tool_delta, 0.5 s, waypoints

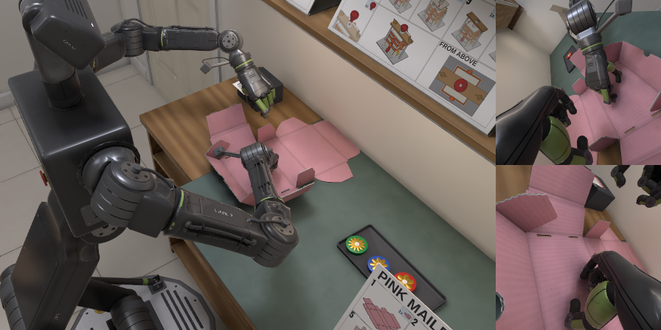R 20 1095 1016, 0 100 2, 24 -2 97, 21, tips 17 22 106, 17 73 108, 6 43 74, -10 40 66, -22 39 59. L 26 964 1148, 21 98 -3, -50 13 86, 25, tips 17 -18 107, 17 -73 108, 6 -43 74, -10 -40 66, -21 -39 59. Base. Camera 1893, -1 72 70, 100 1 0

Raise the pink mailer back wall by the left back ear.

R499496514502500500507t500498502i498510504m500500500r500500499l500500499 L470516578500488500498t500498500i500500500m500500500r500500500l501500499 B500500500
